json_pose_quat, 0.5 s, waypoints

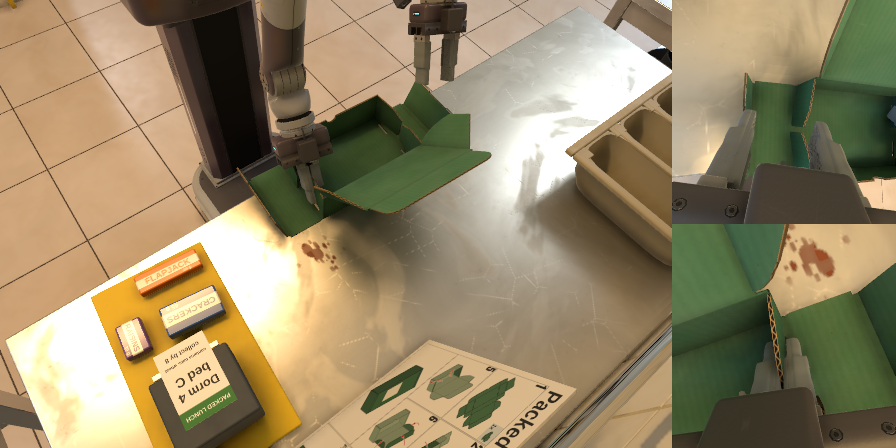R 453 -98 21, 60 -13 -79, -22 -98 0, 6. L 430 191 142, 52 -30 -80, -18 -95 24, 50. Base. Camera 839 -371 776, -36 31 -88, 60 80 4
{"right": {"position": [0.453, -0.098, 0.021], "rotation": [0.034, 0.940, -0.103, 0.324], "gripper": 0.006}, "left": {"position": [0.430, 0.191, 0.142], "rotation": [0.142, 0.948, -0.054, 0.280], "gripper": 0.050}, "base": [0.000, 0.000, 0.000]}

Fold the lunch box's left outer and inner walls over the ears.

{"right": {"position": [0.454, -0.098, 0.011], "rotation": [0.035, 0.939, -0.102, 0.327], "gripper": 0.000}, "left": {"position": [0.430, 0.217, 0.059], "rotation": [0.137, 0.958, 0.015, 0.252], "gripper": 0.030}}
